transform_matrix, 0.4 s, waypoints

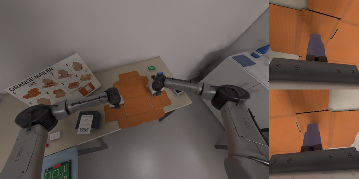R 527 -217 38, 1 0 -100, 19 -98 0, 0. L 474 76 37, 1 0 -100, 19 -98 0, 0. Base. Head -9 60. Camera 226 -10 679, 49 -8 -87, -16 -99 0
right matrix: 0.982 0.190 0.006 0.527 0.190 -0.982 0.001 -0.217 0.006 0.000 -1.000 0.038; gripper: 0.000
left matrix: 0.982 0.188 0.006 0.474 0.188 -0.982 0.000 0.076 0.006 0.001 -1.000 0.037; gripper: 0.000
base: 0.000 0.000 0.000
head: -0.158 1.049

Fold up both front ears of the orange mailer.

right matrix: 0.989 0.151 0.005 0.432 0.151 -0.989 0.001 -0.261 0.005 0.000 -1.000 0.047
left matrix: 0.989 0.145 -0.003 0.384 0.145 -0.989 0.002 0.094 -0.003 -0.002 -1.000 0.047
